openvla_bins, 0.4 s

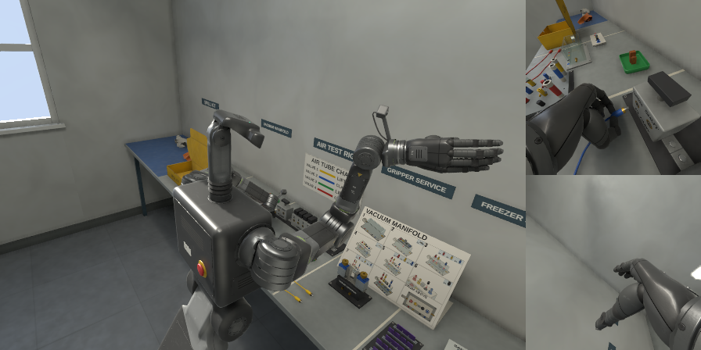R 472 -71 662, 99 -11 6, 9 21 -97, 96, tips 15 -12 123, 21 106 124, 4 106 125, -13 107 122, -28 104 102. L 50 230 1669, 32 72 61, 59 35 -73, 0, tips 17 -36 106, 19 -55 108, 7 -46 62, -10 -44 55, -22 -43 50. Base. Camera 924, 3 -91 -41

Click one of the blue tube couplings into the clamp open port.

128 128 128 128 128 128 255 128 128 128 128 128 128 128 128 128 128 128 128 128 128 128 134 123 130 114 123 146 0 128 128 128 128 128 128 128 128 128 128 128 128 128 128 128 128 128 128
